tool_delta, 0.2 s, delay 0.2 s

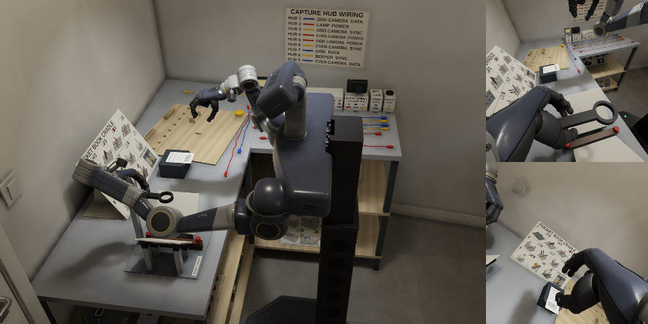R -198 880 1486, -33 94 5, -93 -34 16, 38, tips 15 20 124, 24 73 125, 7 73 125, -10 40 66, -22 39 60. L -392 1003 1196, 49 87 -8, -10 -3 -99, 26, tips 15 -25 125, 24 -66 126, 7 -67 125, -10 -43 56, -22 -41 51. Base. Camera 1260, -3 60 80, 100 5 0

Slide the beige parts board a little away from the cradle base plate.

R500500500500500500499t500500500r500500500l500500500 L501500499500500500505t500502500i500495500m500497500r500501506l500501506 B500500500
